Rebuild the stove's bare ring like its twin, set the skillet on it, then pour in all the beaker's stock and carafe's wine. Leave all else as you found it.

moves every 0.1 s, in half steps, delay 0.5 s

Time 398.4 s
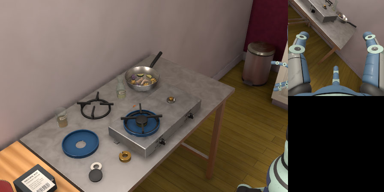C539 R663742586410534527527495596142t500418647i571541647m429541647e675655533

hold
B503501500
B511505500
B521510500
B532515499
B541519499
B548522499
B553524499
B557526499
B559527500
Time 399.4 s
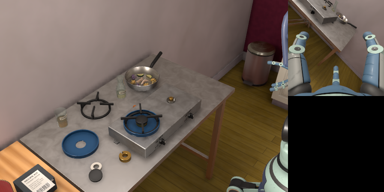C539 R656742586410534527527495596142t500418647i571541647m429541647e670655533

B557527500
B554525499
B551523499
B545521499
B538518499
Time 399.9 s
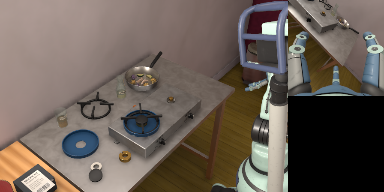C539 R625742587410534528528495596142t500418647i571541647m429541647e640655534

B528513499
B517508500
B507503500
hold
hold
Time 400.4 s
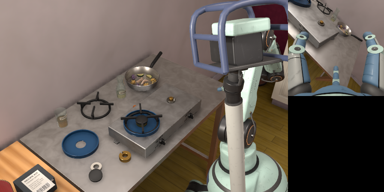C539 R594742587410534528528495596142t500418647i571541647m429541647e608655534

hold
hold
R489500502496498498500
R476500502493496495500
R453498506487492489500
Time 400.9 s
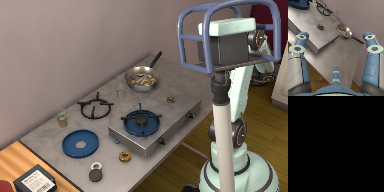C539 R587742587410534528528495596142t500418647i571541647m429541647e598655534

R432498509482488485500
R412498511477484481500
R401498513473484476500
R397496513472482475500
R395496514473482476500
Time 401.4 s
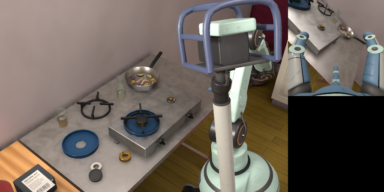C539 R583742588411538525526498597142t500418647i571541647m429541647e597655534

R393498515473482476500
R392498513473482476500
R391498512473484476500
R392500509473484476500
R391500507475484477500
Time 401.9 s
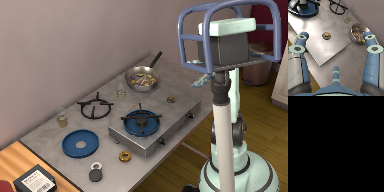C539 R558742591419558499512518598142t500418647i571541647m429541647e579652530

R392500504478486478500
R393498499483486478500
R392498493484486477500
R393500486490488478500
R393500478495488480500
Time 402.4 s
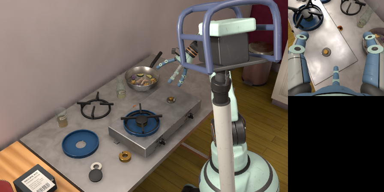C539 R528742593437572469503542591142t500418647i571541647m429541647e566655535

R399498465503490482500
R402498454512494484500
R406498448516496488500
R408498449517496490500
R408498449521498493500
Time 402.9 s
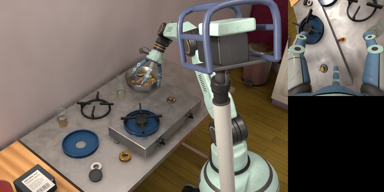C539 R499742590460578452502554584142t500418647i571541647m429541647e551665542

R409500446523500496500
R411504441521500497500
R415510436521502497500
R424520428520504495500
R432530421518504492500
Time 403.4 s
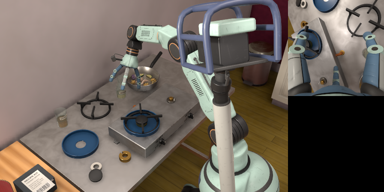C539 R473742578475588460504542590142t500418647i571541647m429541647e539667535

R440536419515504489500
R443540420513504490500
R446542418512504489500
R449544414514504488500
R451546415512504489500
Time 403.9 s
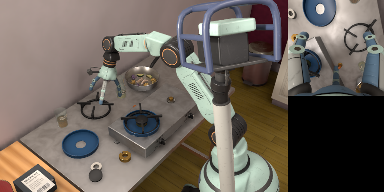C539 R450746561479595479508523597142t500418647i571541647m429541647e530665524

R453548418509506488500
R459544424509506488500
R464540433507504489500
R477528451505502493500
R486518471504502495500
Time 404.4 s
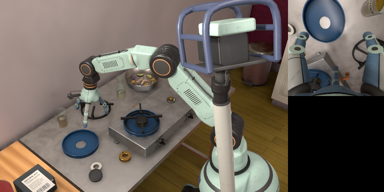C539 R434757538490599492513509599142t500418647i571541647m429541647e520669514

R495508487
R498502497
hold
hold
Rt500498499i502501499m498501499
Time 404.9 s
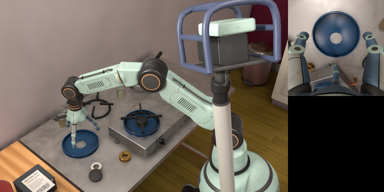C539 R425767521500600500518500598142t500418647i571541647m429541647e508680505

Rt500491495i508505495m492505495
Rt500482488i517510489m483510489
Rt500477484i521512485m479512485
Rt500481485i518510486m482510486
Rt500490491
hold
Rt500499499
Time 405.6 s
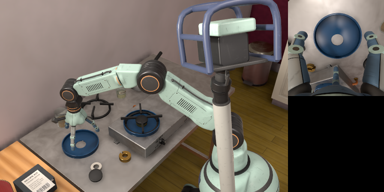C539 R425768520500600500518500598142t500413644i575543644m425543644e507681504

hold
R498506501t500505504i495497503m505497503
R498514501t500505504
R498528504
R497544506500498500500i499500500m501500500
R497550506t500505504i495497504m505497504
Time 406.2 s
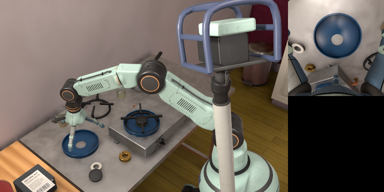C539 R425768520500600500518500598142t500391627i595555629m405555629e507681504

R498544504t500503503i498499501m502499501
R498536501t500505503i493496505m507496505
R500528500t500501500i500500499m500500499
R500516500i501501499
R500506500t500498499m497502498
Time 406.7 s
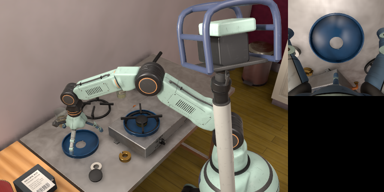C539 R424776521500600500517500598142t500396631i589552633m411551633e505684505

Rt500499500
hold
hold
Rt500511508i490494508m510494508
Rt500512509
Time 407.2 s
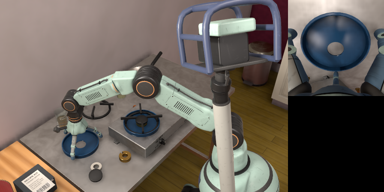C539 R424783522500600500518500598142t500400634i586550635m414550635e502688506

Rt500512508i489494508m510494507
Rt500508505i493496505
Rt500504501i494496503m509495504
Rt500510503i486491506m517490508
Rt500515505i479487508m524486510
hold
Ri479489508
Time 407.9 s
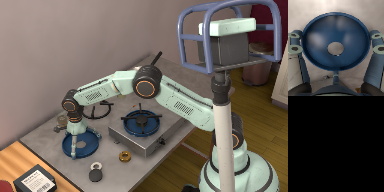C539 R424783521500600500518500598142t500408641i579546641m419547640e503687506

Rt500515506m522487509
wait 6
R500496500
R500486500
R501464502m521486509
R505440504
R514422508
R523412512
R534408520
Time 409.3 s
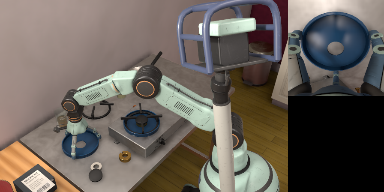C539 R424783521500600500517500598142t500409641i578545641m421546641e503687506

R544414525
R555424531
R563430538t500516506i480490507
R570442541
R578454543
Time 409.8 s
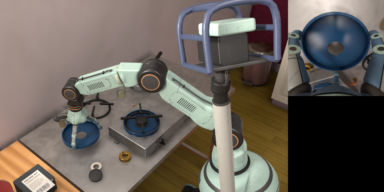C539 R427766523500600500518500598142t500409641i578545642m420545641e508679506

R582466547
R586476550
R586484550
R588492549
R588498549
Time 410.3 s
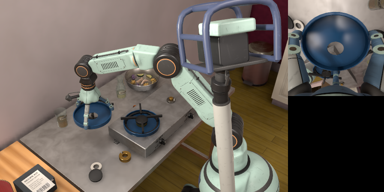C539 R443746532499600500517500598142t500409641i578545642m420545641e524664507

R587498551
R587498551
R586500550
R588502549
R588504549
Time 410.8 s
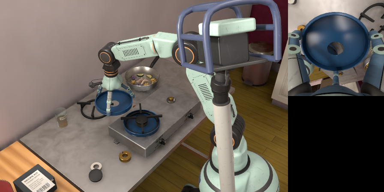C539 R467740545499600500517500598142t500409641i577545642m420545641e541653507

R588508549
R585512548
R586520550
R582528547
R573536543t499516506i482489507
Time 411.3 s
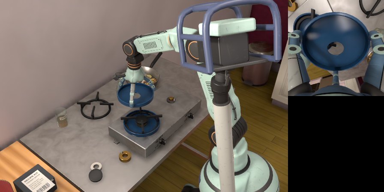C539 R491740559499600500517500598142t500409641i577545642m420545641e553648506

R565540537
R547536526
R528526516
R514516508
hold
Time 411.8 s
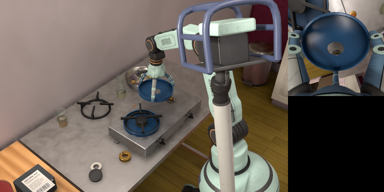C539 R515745573499600500517500598142t500409641i577545642m420545641e558646506

hold
hold
R500498500
hold
hold
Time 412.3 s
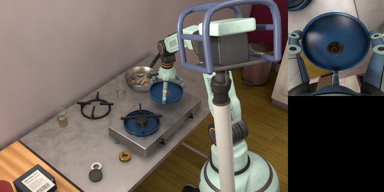C539 R526754579500600500517500598142t500409641i578545641m420545641e557647511

R507504500
R514510501
R523518503499500498500
R527524503501500497500
R522522501
R512520500t499517506m521487508
R504518500
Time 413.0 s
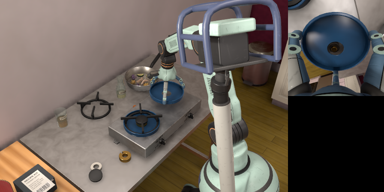C539 R527754579500600500517500598142t500409641i578545641m420545641e557647511

R501518502
R500516500
R499516498
R499514498
R500512500
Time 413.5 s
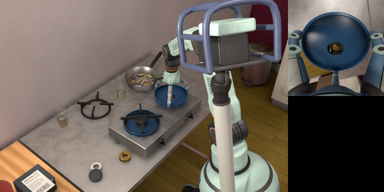C539 R532760580501600501517499599142t500409641i578545641m420545641e557648513

hold
hold
hold
R500502500t499512505i486492506m515490507
Rt500504502i495497503m505497503
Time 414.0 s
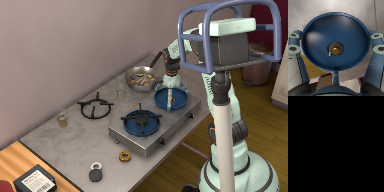C539 R533765580501600501517499598142t500409641i578545641m420546640e556649515

R500500500t500499499i501501499m499501499
Rt500497498i503502498m497502498
Rt500495496i504502496m496502496
Rt500486488i513508490m487507490
Rt500488490i512507492m490506492
Rt500492494m493504495
hold
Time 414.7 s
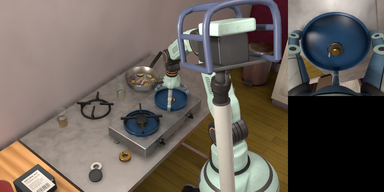C539 R533766580501600500517499598142t500408640i579545641m420546640e556649516

hold
hold
hold
R500498500
R500490500
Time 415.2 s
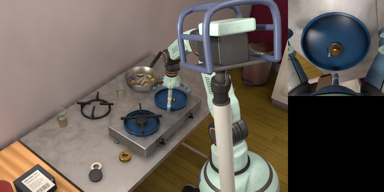C539 R533765580501600501517499599142t500394630i593554631m408553631e556649516

R500478500
R500462500
R500450500
R500454500
R500470500
R500486500
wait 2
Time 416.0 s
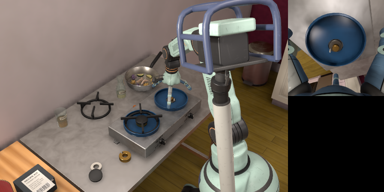C539 R532759580501600501517499599142t500394630i593554631m408553631e557648513

R496492505503498501500t500507506i496498502m506497504
R488480511505496501500t500513510i491495506m511494508
R477460520509492504500t500512510i491495506m511494508
R468444528516488507500t500512508i491495507m509495507
R459430533518484508500t500511507i490494508m511494508
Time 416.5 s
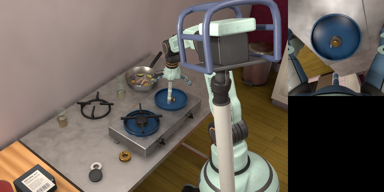C539 R533753580501600501517499599142t500394630i593554631m408553631e559647510

R455422538521482509500t500511506i489493508m510494507
R454420540523482508500t500508504i488493507m510494505
R451420540524482509500t500506502i488493504m510494503
R448420534522480510500t500505501i490494502m509495501
R445422525521480509500t500505500i488493500m511493500
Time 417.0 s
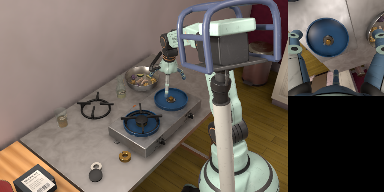C539 R527743585497599510510490599142t500409641i583548638m420546640e560646507

R437426511521478509500t500505500i489494500m510494500
R430434494519474510500t500509500i489494500m510494500
R426446471514474508500t500510500i489494500m511494500
R426460450510476506500t500509500i489494500m510494500
R429478437505476504500t500508500i489494500m510494500
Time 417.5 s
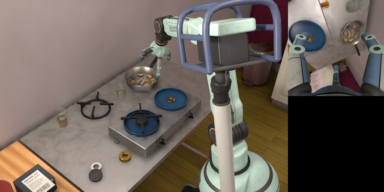C539 R513721596486595529494470595136t500422647i565537647m436537647e561645503

R431488424501478502500t500508500i489494500m510494500
R435496419498480501500t500509500i490494500m510494500
R439500417498480501500t500509500i496497500m504498500
R442502418498480501500t500510500i497498500m504498500
R442500418497480499500t500510500
